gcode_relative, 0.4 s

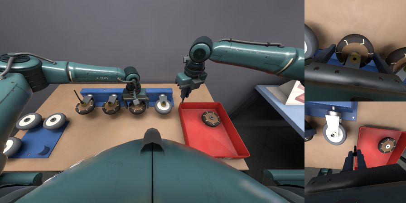R 438 -153 201, 0 0 -100, 33 -94 0, 12. L 463 87 84, 0 0 -100, -1 100 0, 110. Base. Head 0 50. Camera 107 0 549, 64 0 -77, 0 -100 0

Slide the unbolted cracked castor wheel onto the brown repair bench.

T1 G91 G1 X0.0 Y0.0 Z0.0 A0.0 B0.0 C0.0 S0.1
T2 G91 G1 X-0.1 Y-0.1 Z-3.7
